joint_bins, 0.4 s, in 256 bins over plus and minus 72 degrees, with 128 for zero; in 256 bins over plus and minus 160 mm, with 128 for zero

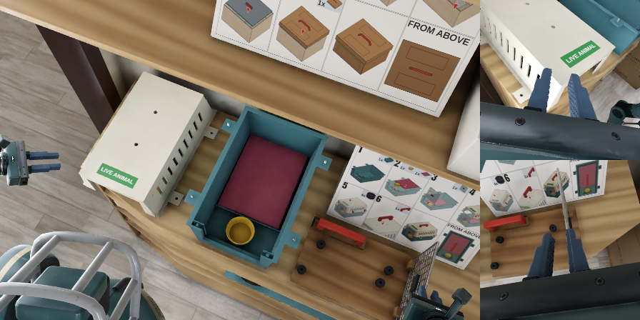R joints -35 74 64 93 -95 79 -13, 407 -610 1134, 64 0 -77, 2 -100 2, 18. L joints -7 36 48 114 -82 96 -48, 367 394 1062, 58 -67 -46, -76 -65 0, 24. Torso joints 444. Base. Camera 85 -285 2248, 38 17 -91, 40 -92 0

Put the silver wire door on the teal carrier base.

127 125 124 129 127 123 127 127 128 128 128 128 128 128 128 55 128 128 128 128
